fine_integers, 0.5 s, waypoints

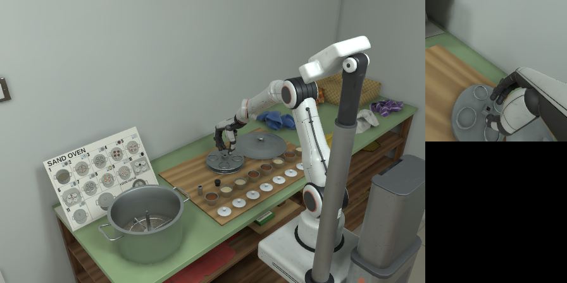R 721 -143 93, 0 -1 -100, 100 -1 0, 36, tips 21 38 177, 34 95 178, 9 95 178, -14 57 94, -30 56 85. Base. Camera -504 925 1110, 67 -54 -51, -64 -77 -2
72149,-14265,9329,22244,22104,-24,3621,2141,3754,17658,3363,9513,17786,916,9498,17764,-1386,5702,9407,-3026,5568,8460,0,0,0

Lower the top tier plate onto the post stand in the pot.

72319,-14081,6050,22304,22084,-138,3615,2129,3725,17623,3361,9507,17776,905,9528,17754,-1445,5685,9340,-2960,5552,8405,-20,2,0
